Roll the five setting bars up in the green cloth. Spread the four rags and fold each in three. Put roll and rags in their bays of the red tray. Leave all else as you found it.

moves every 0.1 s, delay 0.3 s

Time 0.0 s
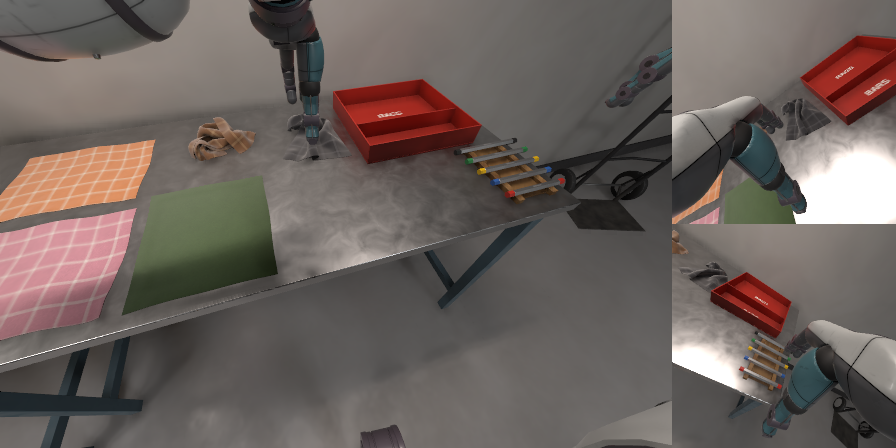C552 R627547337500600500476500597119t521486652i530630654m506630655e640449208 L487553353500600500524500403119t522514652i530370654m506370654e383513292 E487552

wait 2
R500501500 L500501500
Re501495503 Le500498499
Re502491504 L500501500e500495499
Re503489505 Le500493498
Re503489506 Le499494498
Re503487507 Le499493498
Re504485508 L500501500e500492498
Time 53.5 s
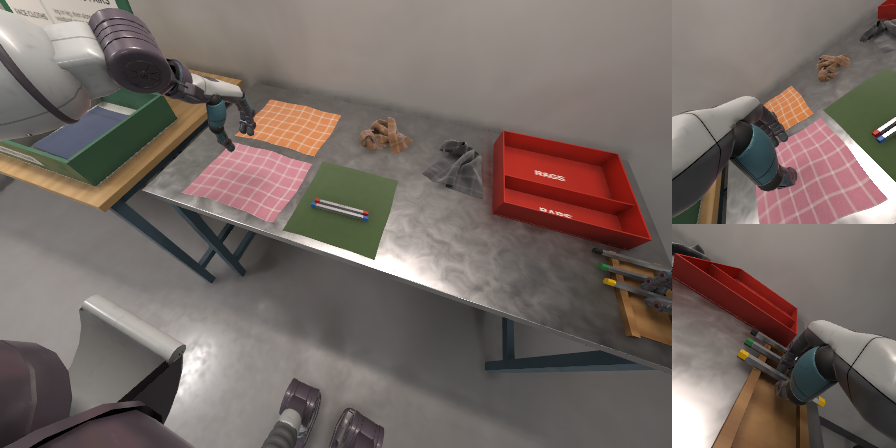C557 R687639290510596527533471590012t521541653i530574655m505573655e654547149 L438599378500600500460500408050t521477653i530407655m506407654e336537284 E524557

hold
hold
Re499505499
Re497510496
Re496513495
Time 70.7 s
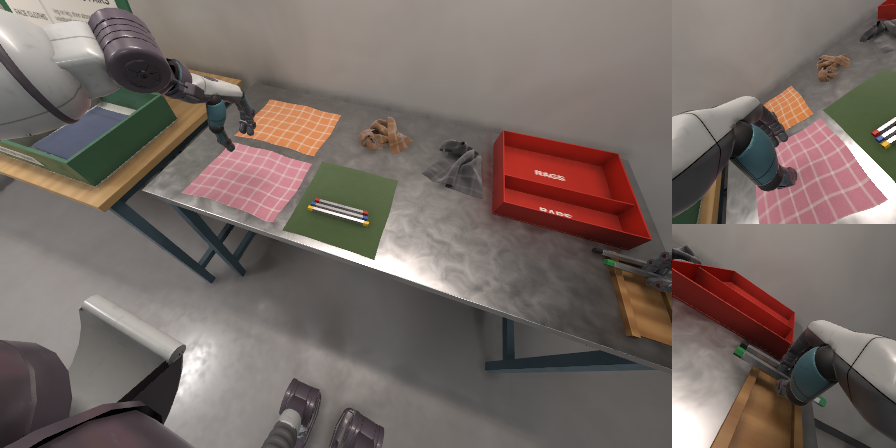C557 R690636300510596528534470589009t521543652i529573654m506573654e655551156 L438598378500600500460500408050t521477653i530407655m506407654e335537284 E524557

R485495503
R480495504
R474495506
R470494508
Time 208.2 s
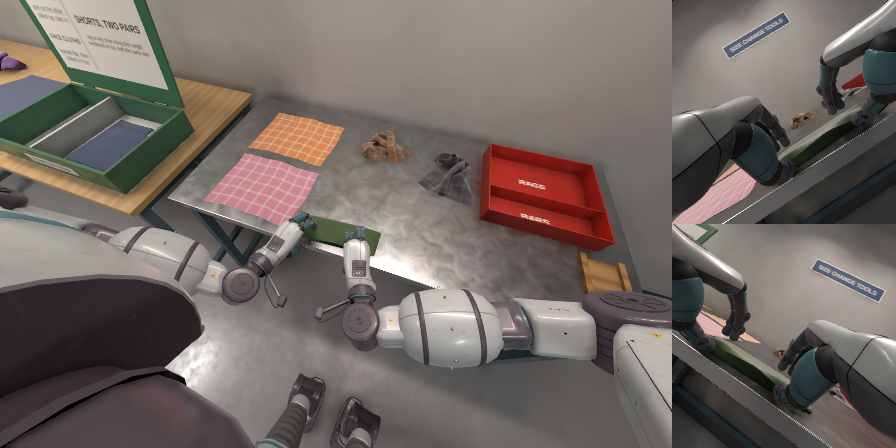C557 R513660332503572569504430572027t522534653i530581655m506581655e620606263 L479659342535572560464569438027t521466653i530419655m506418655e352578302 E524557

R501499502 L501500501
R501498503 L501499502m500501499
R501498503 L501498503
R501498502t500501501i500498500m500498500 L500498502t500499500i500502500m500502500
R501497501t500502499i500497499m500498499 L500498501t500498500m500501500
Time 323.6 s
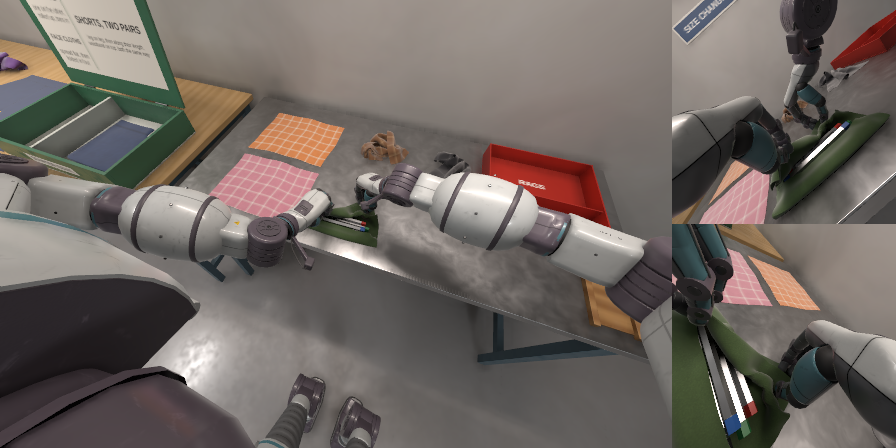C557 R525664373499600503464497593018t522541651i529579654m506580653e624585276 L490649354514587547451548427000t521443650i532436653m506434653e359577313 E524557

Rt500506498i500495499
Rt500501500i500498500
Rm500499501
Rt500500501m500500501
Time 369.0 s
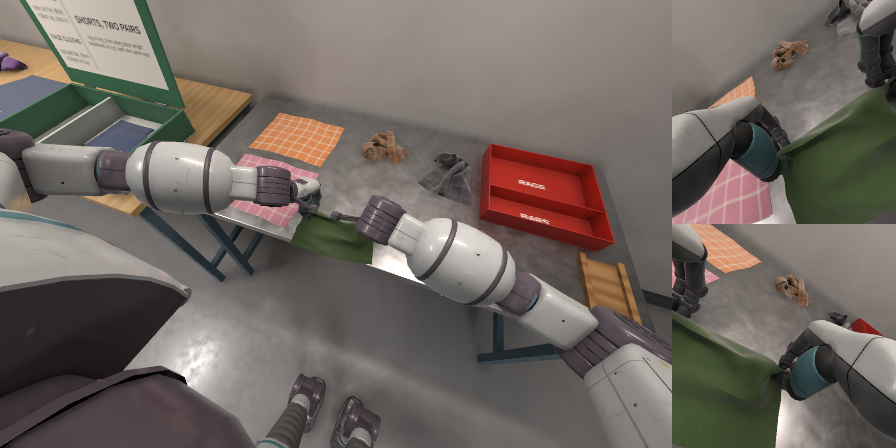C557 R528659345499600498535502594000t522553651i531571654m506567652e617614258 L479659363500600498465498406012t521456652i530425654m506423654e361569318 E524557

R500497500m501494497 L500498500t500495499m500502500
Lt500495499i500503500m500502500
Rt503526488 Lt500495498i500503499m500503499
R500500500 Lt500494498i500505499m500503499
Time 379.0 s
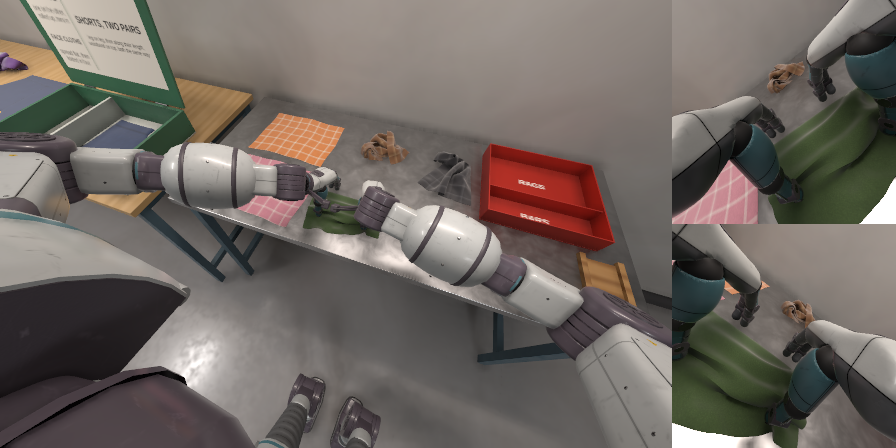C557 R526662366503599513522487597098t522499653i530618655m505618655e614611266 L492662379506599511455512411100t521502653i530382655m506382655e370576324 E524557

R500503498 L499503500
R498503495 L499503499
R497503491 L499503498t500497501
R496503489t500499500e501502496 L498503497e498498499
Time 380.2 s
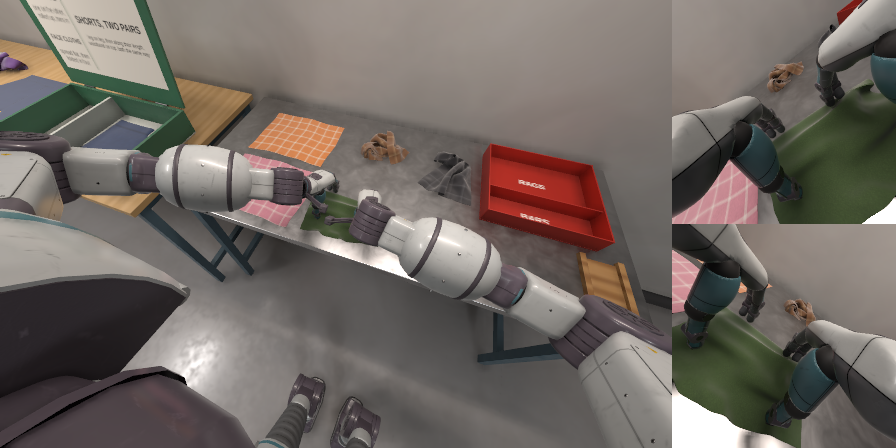C557 R523662356503599513522486597099t521499653i530618655m505618655e615612262 L491662376506599511455513411097t521500654i530382655m506382655e368575323 E524557

R497496492t501507501i500496500m500495500 L497496494t500497500i500504500m500505500
R497490494t500511501i500492500m500491500e501497502 L498490495t500493500i500507500m500508500
R498485496t500512500i500490500m500490500e502494504 L498485495t500490500i500510500m500510500
R498485496t499511500i500489500m500489500e502495504 L497486494t500489500i500510500m500511500
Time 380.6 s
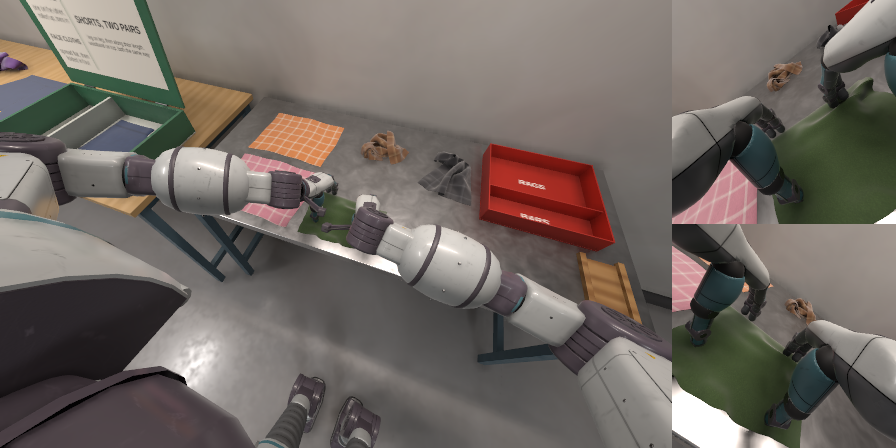C557 R521662352503599513522486597098t522499653i530617655m505617655e615614260 L490662373506599511455513411100t521503653i530382655m506383655e367575322 E524557

R499490494t500509500i500489500m500489500e501498501 L497490491t500489500i500510500m500511500
R499494493499501500500t500509500i500489500m500489500e501499500 L497495490t500489500i500510500m500511500
R500497493t500509500i500489500m500489500 L496497487499500501500t500490500i500511500m500511500
R501498493498500501500t500509500i500494500m500495500 L494498485498500501500t500490500i500511500m500505500
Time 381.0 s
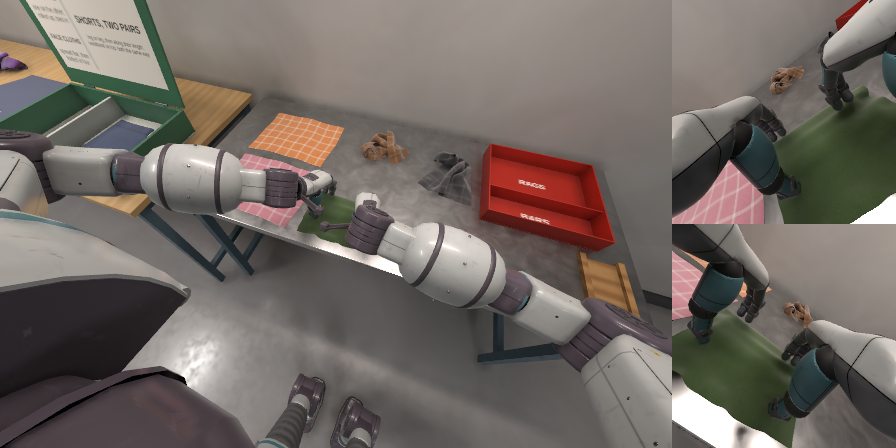C557 R520656350503599514522486597073t521512653i530605655m506605655e616613261 L489656370506599512456514411077t522492653i530394655m506395655e364572321 E524557

R502499492498500501500t500507500i500495500m500495500 L494498483498500501500t500491500i500505500m500505500
R502498491498501501500t500502500i500496500m500497500 L494498482498500501500t500498500i500505500m500504500
R502499491497501500500t500498500i500499500m500499500 L494499482498500501500t500498500
R503499492497500500500t500510498i500492499m500496499 L494499483498500501500t500497499i500505499
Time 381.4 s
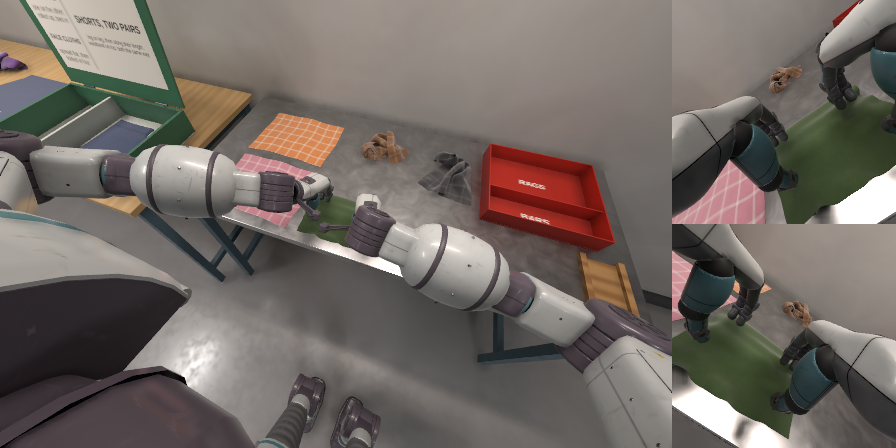C557 R521655347502599512522488597051t522522653i530594655m506594655e616612260 L487655365505599511456512411053t522479653i530407655m506406655e362571319 E524557

R503499493498500500500t500501500i500499500m500499500 L495500484498501501500t501484497i500511497m500505498
R502499493498501500500t500505499i500496499m500498499 L496500486498501501500t500499500i500499500m500501500
R502499495t500497500i500503500m500501500 L497499489498500501500t500502501m500499500
R501500496499500500500t500498500i500502500 L497499492
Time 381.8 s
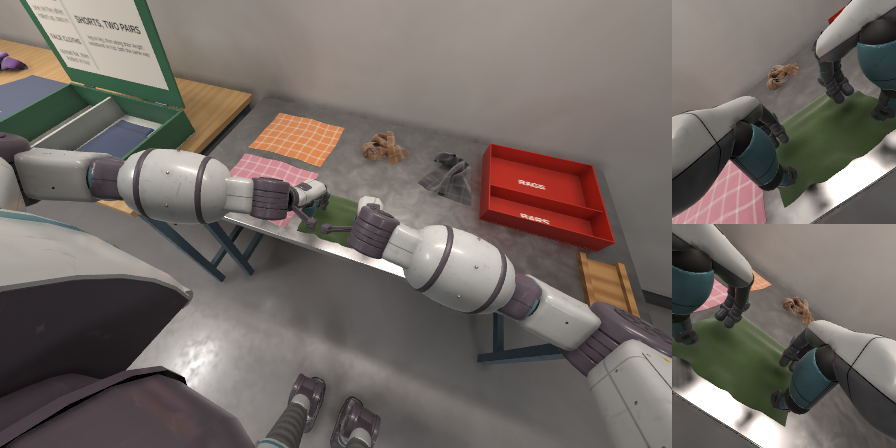C557 R522654343502600509523491597042t522527653i530589654m506590654e617613259 L485654357504600509455510411045t522475653i530411654m506410655e360569317 E524557

L498500496i500498500
hold
hold
R501506501498501501500 L499506503498498501500
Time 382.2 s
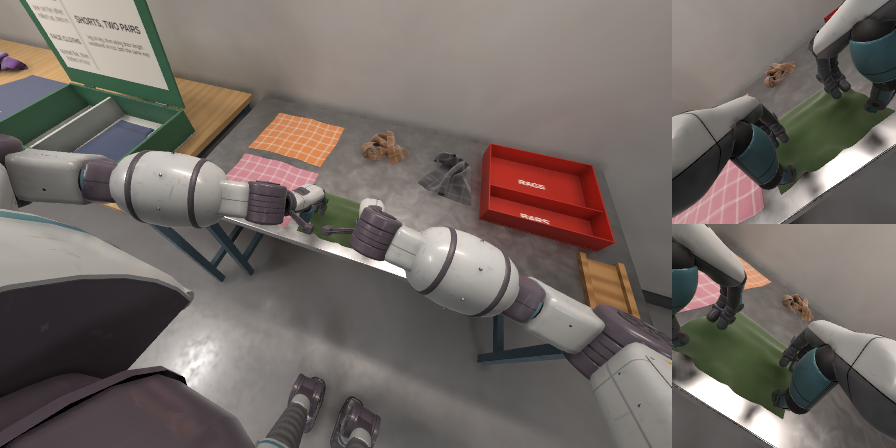C557 R522654341502600507524492597043t522527653i530590654m506590654e618613258 L484654353503600507455508411044t522474653i530410655m506410654e358568316 E524557

R502513501496502501500 L498512505497497502500e506502506
R502517501496503501500 L497516507496497502500
R501516502497502501500e498503499 L498516506497497501500
R501514501e499503499 L499515503
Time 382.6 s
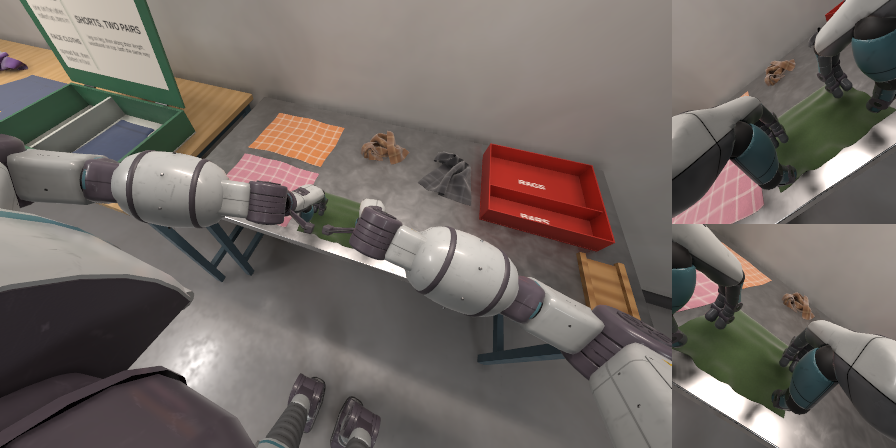C557 R523655341501600505525494597044t521526653i530590654m506590654e618613258 L483655353502600505457505410045t522474653i530410654m506409654e359569316 E524557

R500510500e500503498 L500510501
R500508499e499503498 L499507500
R500507500e499502498 L499507499
R500506500e499501498 L500506500
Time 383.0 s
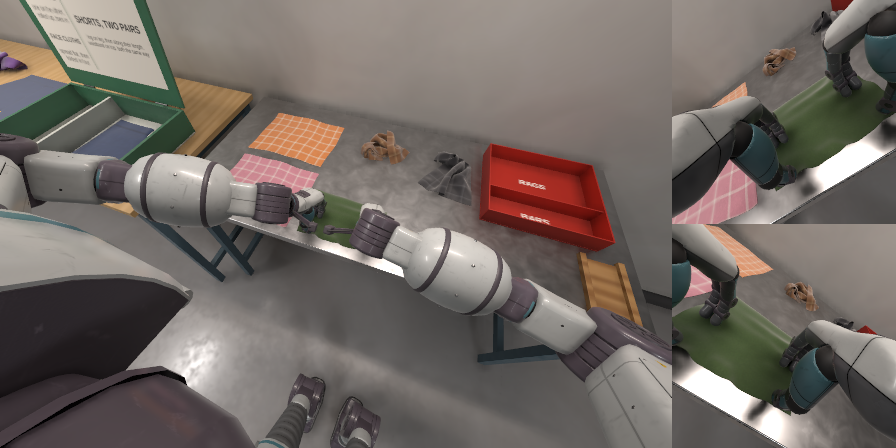C557 R523661341501600502527498596044t521526653i530590654m506590654e617614257 L482661355501600502459502409045t522474653i530410654m506409654e361571317 E524557

R500504500 L500504500
R500504500 L500505500
hold
Rt500499501
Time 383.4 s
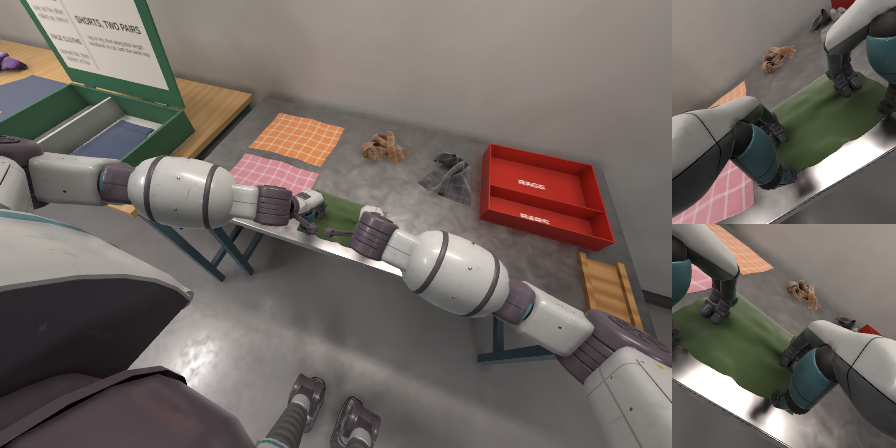C557 R523664342501600502527498596044t521526653i530590654m506590654e617615257 L482663355501600502459502409045t521475653i530410654m506409654e361572318 E524557

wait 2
Rt500501500i500498500m500498500 Lt500499500
Rt501506499i500496500 Lt501493499i500503499m500502499
Rt501514497i500491498m500496499 Lt501487498i500508499m500504499
Rt502518496i500489498m500495499 Lt502481496i500511498m500506499
Rt502518496i500487498m500494499 Lt502477494i500514497m500508498
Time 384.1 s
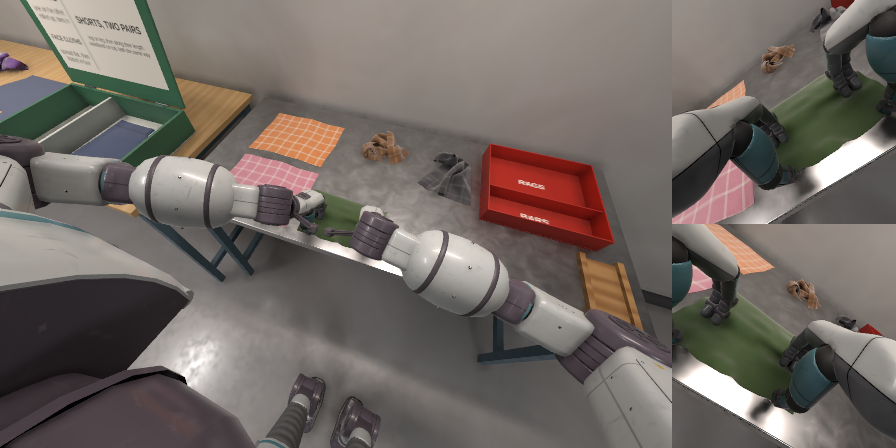C557 R523664342500600501527499596043t521527653i530590654m506590654e617615257 L482664356501600501459501409044t521474653i530410654m506409654e362572318 E524557

Rt501511498i500492499 Li500512497m500507498
Rt500502500i500496500m500497500 L500502500500500500500t500494499i500506499m500504500
Rt499496502i500500501 Lt499505502i500499501
Rt499493503i500501501m500499501 Lt499509504i500496502m500499502
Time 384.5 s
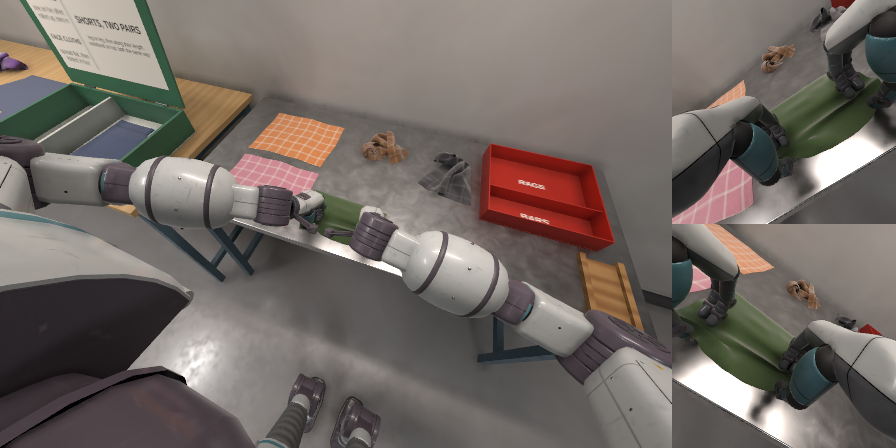C557 R523664342500600502527498596022t522541650i530582653m506586653e617615256 L482664355501600501459501409024t522460650i530418653m506414653e361572318 E524557

Ri500502501 Li500496502
Rt499495502i500502501m500501501 Lt500507503i500496502
Rt499492502i500505501m500502501 L500502500t499509502i500494501m500497501
Rt499490502i500506501m500503501 Lt499512502i500493501m500496501
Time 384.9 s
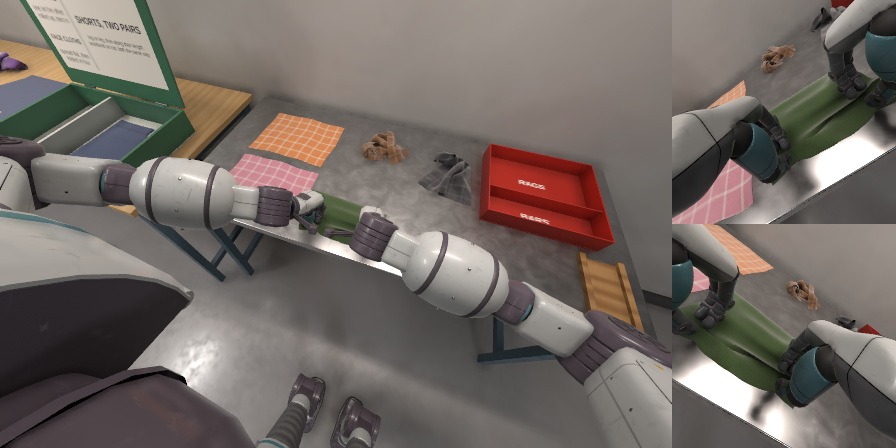C557 R523664342500600502527498596015t522544651i530578653m506582653e617615256 L482664356501600502459502409011t522454649i530425652m506420652e362572318 E524557

Rt500490501i500506501 Lt499512502i500493501
Rt500490501i500505501 Lt500511502i500495501m500497501
Rt500491501i500504501m500501500 Lt500510502i500496501
Rt500492501i500504501 Lt500509502i500497501
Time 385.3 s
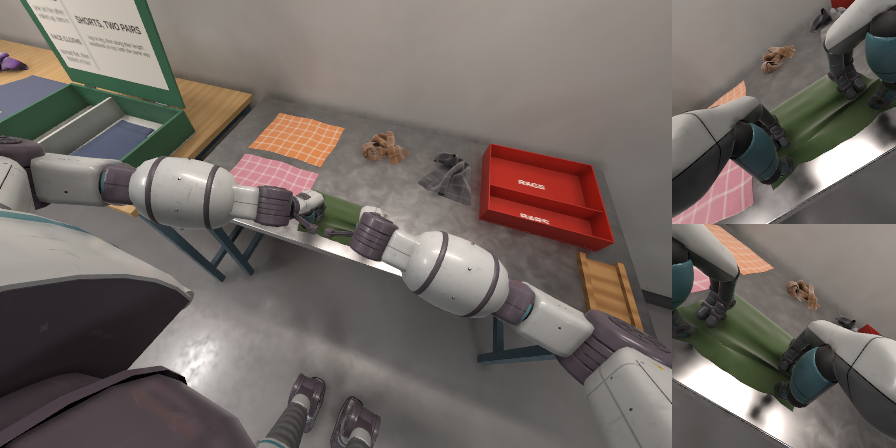C557 R523664342500600502527498596023t521539652i530581654m506583654e617615257 L482664356501600502459502409022t522460651i530419653m506418654e362572318 E524557

Rt500497501i500501500m500499500 Lt500504502i500499501m500500501
Rt501503500i500498500 Lt500499500i500501500
Rt501509499i500495499m500497499 Lt501492499i500505499m500503499
Rt501513497i500492498m500496498 Lt501486497i500509498m500505498
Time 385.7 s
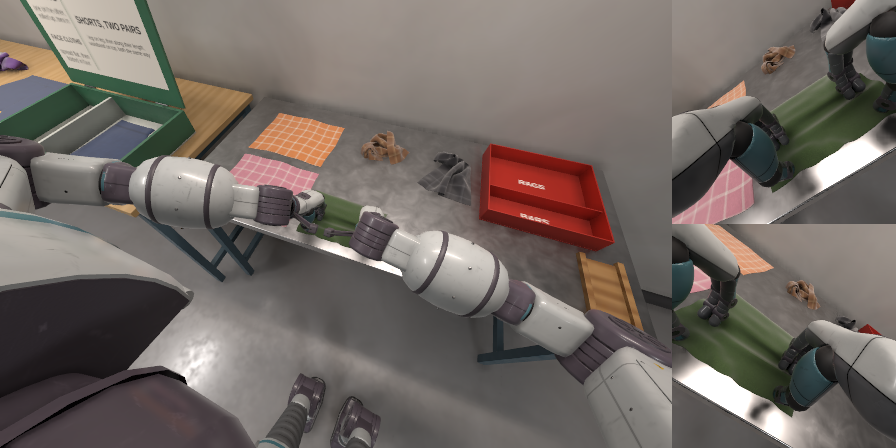C557 R523664342500600502527498596032t521532653i530584655m506584654e617615257 L482664356501600501459502409033t521467653i530414655m506415654e362572318 E524557

Rt501514497i500492498m500496499 Lt502486497i500509498m500505498
Rt501513497i500491498m500496499 Lt502483495i500510497m500506498
Rt501508498m500497500 Lt501491497i500506498m500504499
Rt500503500i500496500 Lt500498500i500502500m500502500
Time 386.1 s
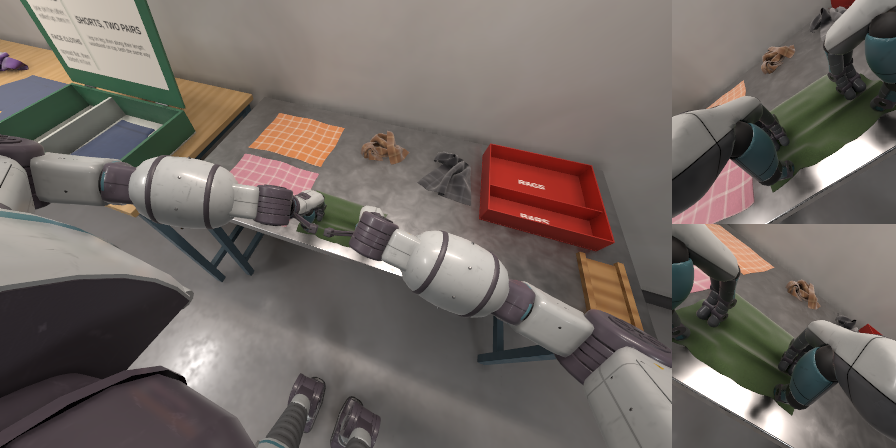C557 R523664342500600502527498596023t522538652i530580654m506582654e617615257 L482664355501600501459501409024t521463652i530418654m506417654e362572318 E524557

Rt500498501i500500501 Lt499505502i500498501
Rt499496502 Lt499503502i500499501m500500501
Rt499496502m500499501 Lt500503501i500499501
Rt500498501 Lt500497499i500502500m500502500
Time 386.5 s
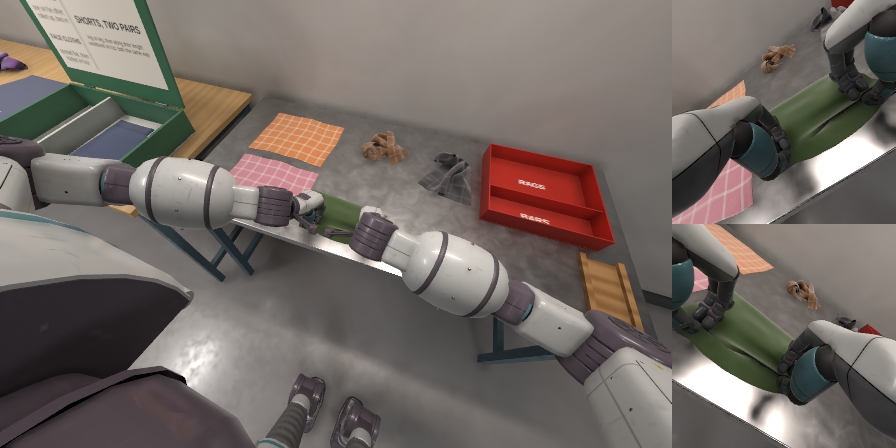C557 R523664342500600502527498596006t523549649i530573652m506578653e617615256 L482664355501600501459502409003t523448648i530427651m506423652e361572318 E524557

Rm500498500 Li500503500m500502500
Rt500503499i500497499m500497499 Lt501491497i500506498m500504499
Rt501506498i500496499m500497499 Lt501489497i500507498m500504499
Rt501512497i500492498m500495499 Lt502483494i500511496m500507498
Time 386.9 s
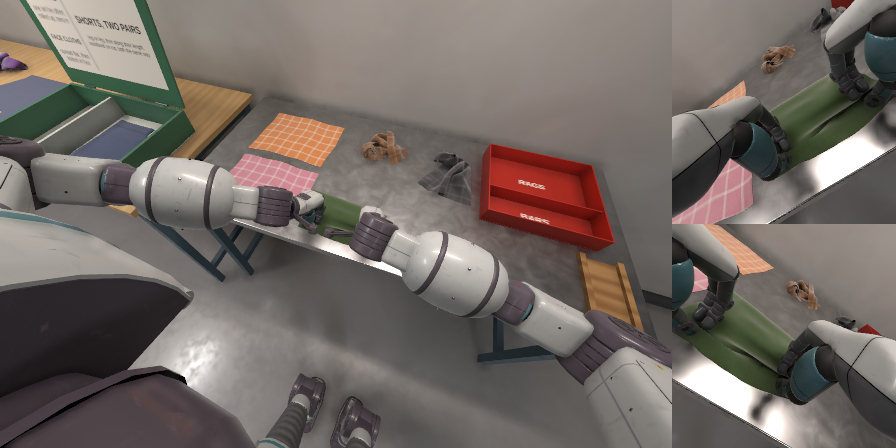C557 R523664342500600502527498596009t522546651i530573653m506577654e617615256 L482664355501600502459502409005t522451650i530427652m506424653e361572318 E524557

Rt502518493i499488496m500494498
Rt502520492i499486495m501492497 Lt502485494i499512496m500506499
Rt502519491i499485494m501492497 Li499513496
Rt503518492i500484494 Lt503485493i499514495m500504499
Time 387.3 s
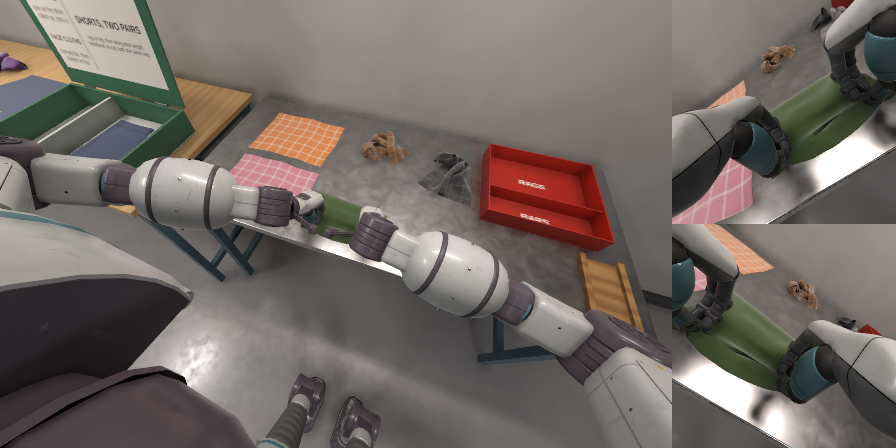C557 R523664342500600502527498596001t522551650i530570653m506573653e617615256 L482664355501600502459502409000t522443648i530431652m506430651e362572318 E524557

Rt503518492m500496499 Lt503484493i500515495m500504499
Rt503519492i500483494 Lt504483493i500516494m501505499
Ri499483493m500496499
Rt503519492i499482493m500496499 Lt504482492i499516493m501505498
